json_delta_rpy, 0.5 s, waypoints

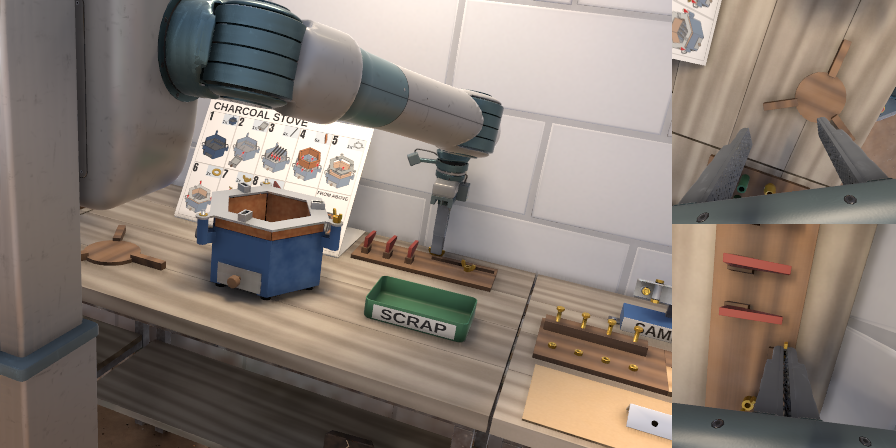R 762 -365 33, 0 1 -100, 100 5 0, 3. L 454 260 187, 0 0 -100, -87 -50 0, 82. Base. Camera -647 -620 589, 88 31 -35, 37 -92 11

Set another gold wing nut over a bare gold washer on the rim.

{"right": {"position": {"x": -14.0, "y": 29.7, "z": 70.6}, "rotation": {"roll": -0.1, "pitch": 0.0, "yaw": -0.5}, "grip": 0.00}, "left": {"position": {"x": 0.0, "y": -0.1, "z": 0.0}}, "base": {"forward": -0.1, "left": 0.0, "turn_left": 0.0}}
